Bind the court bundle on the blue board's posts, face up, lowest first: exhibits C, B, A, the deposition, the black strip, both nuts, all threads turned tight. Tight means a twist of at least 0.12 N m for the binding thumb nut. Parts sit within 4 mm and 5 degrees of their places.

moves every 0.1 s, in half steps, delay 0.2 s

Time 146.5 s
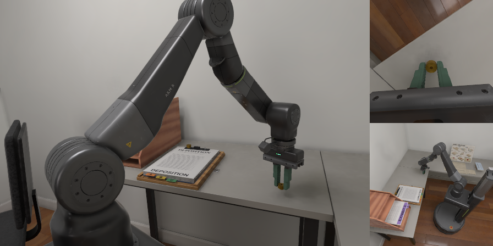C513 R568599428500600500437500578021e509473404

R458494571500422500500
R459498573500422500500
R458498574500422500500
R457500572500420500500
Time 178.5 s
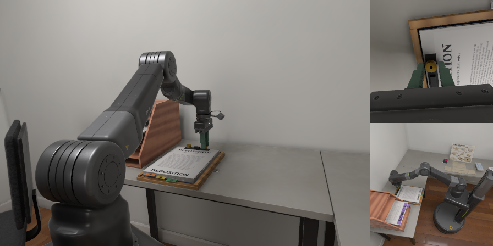C513 R517598525500600500463500407028e476502450

R501498497500388500500
R499498498500390500500
R499498498500390500500
R501498497500398500491
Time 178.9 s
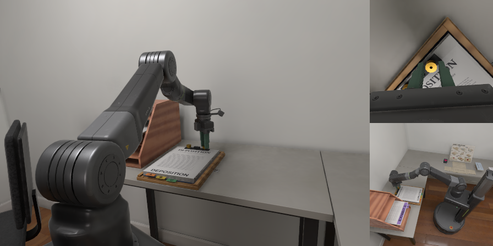C513 R517598525500600500554500416028e476502450

R501498497500436500500
R501496497502476499500
hold
hold
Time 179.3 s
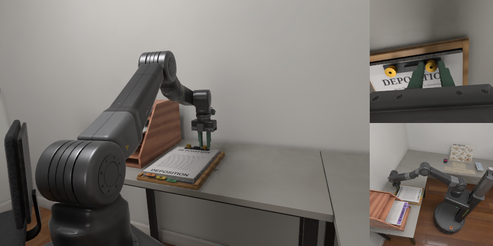C513 R517598525500600500588500452022e476502450

R501498497500500500500
R501498497500500500495
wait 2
R501498497500546500500
R501498497500592500500
R501498497500608500500
R501498497500610500500
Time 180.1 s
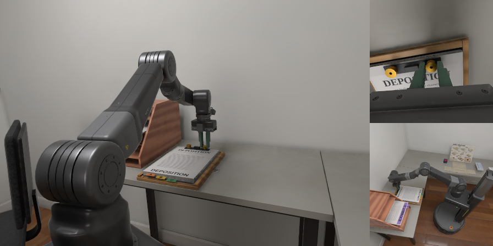C513 R517598525500600500580500441022e476502450

R501498497500610500500
R501498497500610500500
R501498497502610499500
R501498497502610499500
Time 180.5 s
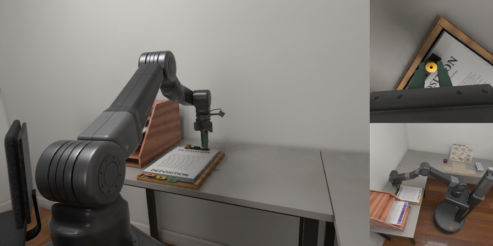C513 R517598525500600500501500400022e476502450

R501498497502612499500
R501498497502612499500
R501498497502610499500
R501498497502610499500
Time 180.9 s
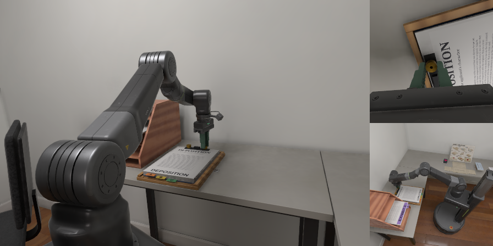C513 R517598525500600500426500433022e476502450

R501498497502610499500
R499498496500610500500
R499498496500610500500
R499498496500610500500
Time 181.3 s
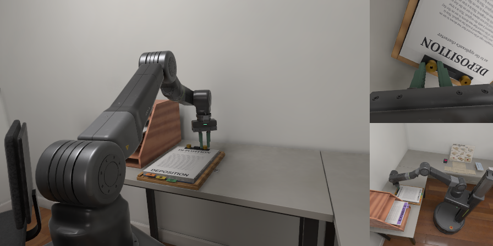C513 R517598525500600500400500509022e476502450

R499498496500610500500
R499498496499610498500
R499498496499610498500
R499498496500610500500
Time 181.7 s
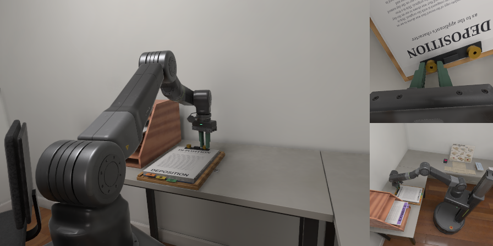C513 R517598525500600500432500573022e476502450

R499498496500610500500
R498498497500612500500
R498498497500612500500
R499498498500610500500
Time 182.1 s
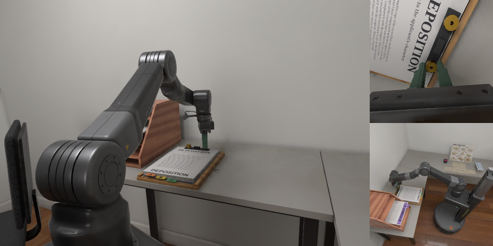C513 R517598525500600500519500598022e476502450

R499498498500610500500
R499498498500610500500
R501498497500610500500
R501498497500602500510
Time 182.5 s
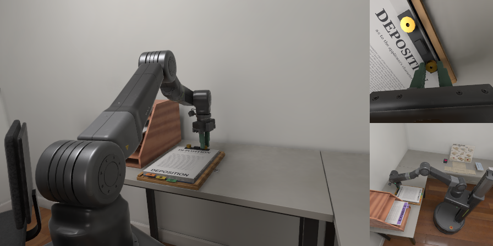C513 R517598525500600500580500560022e476502450

R501498497500564500506
R499498498500524500500
R499498498500506500500
hold
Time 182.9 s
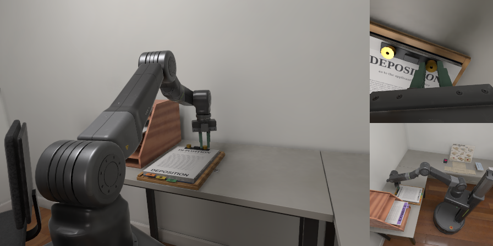C513 R517598525500600500600500496022e476502450

hold
hold
hold
R501496497500454500500
R501496497500406500500
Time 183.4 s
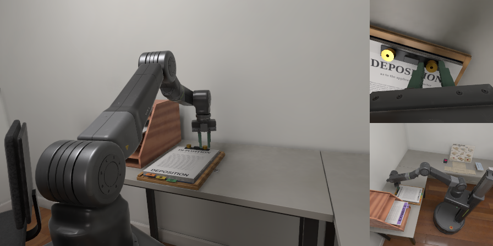C513 R517598525500600500600500493028e476502450

R501498497500390500500
R501498497500390500500
R501498497500390500500
R501498497500390500500
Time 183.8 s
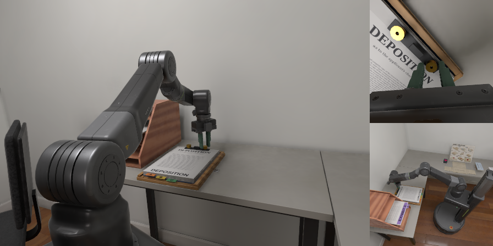C513 R517598525501600500583500555028e476502450

R499498496500390500500
R499498498500390500500
R499498498498390501500
R501498497498390501500
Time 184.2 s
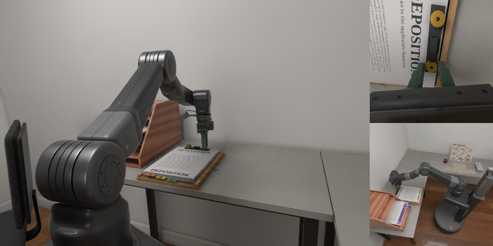C513 R517598525501600500515500599028e476502450

R501498497500390500500
R501496497500390500500
R499496498500388500500
R499498498500388500500
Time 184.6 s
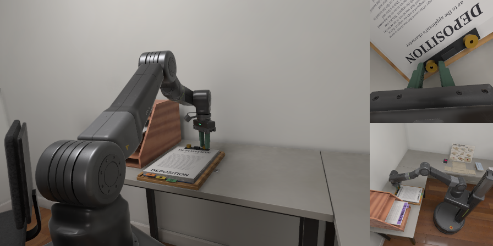C513 R517598525500600500437500578028e476502450

R501498497500390500500
R501498497500390500500
R501498497500390500500
R501498497500390500500
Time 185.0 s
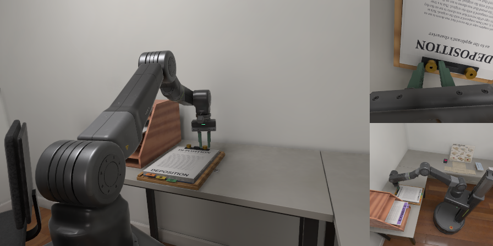C513 R517598525500600500400500495028e476502450

R501498497500390500500
R499498498500390500500
R499498498500390500500
R501498497500390500500
